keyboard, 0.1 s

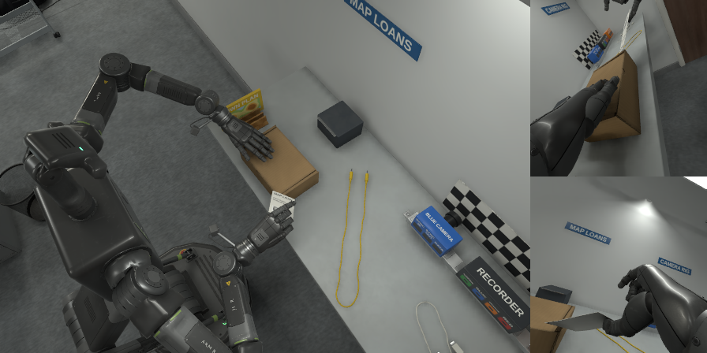R -48 1020 445, 57 48 67, 53 -83 14, 43, tips 15 6 124, 15 85 125, 6 43 74, -10 40 66, -21 39 59. L -182 1146 728, 19 97 -13, -79 23 57, 29, tips 56 -104 74, 27 -143 98, 5 -154 101, -18 -145 98, -40 -121 87. Base. Camera 1185, -9 87 48, 99 10 0

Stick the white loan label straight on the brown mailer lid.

R> x1 L> r7 x15 index 0 -1 -1
